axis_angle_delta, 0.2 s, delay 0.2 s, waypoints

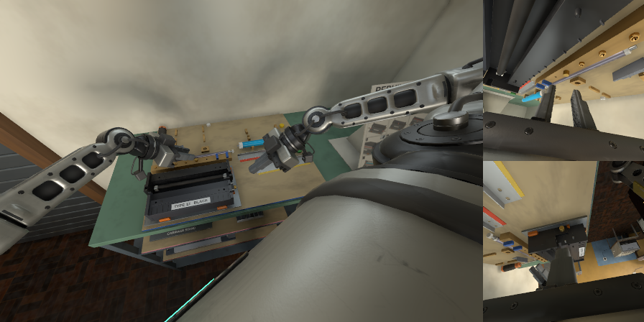R 300 -246 113, 30 64 -71, -90 43 0, 0. L 501 -124 82, 5 -69 -72, 100 5 2, 26. Base. Head -38 51. Camera 100 -46 498, 50 -38 -78, -61 -79 0

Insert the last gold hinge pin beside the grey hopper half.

right position: -0.1 0.0 0.1; rotation: 0.47 -0.23 0.85 0.5
left position: 0.2 -0.2 -0.4; rotation: -0.49 0.34 0.80 2.5
base: 0.0 0.0 0.0
head: 0.5 -0.1
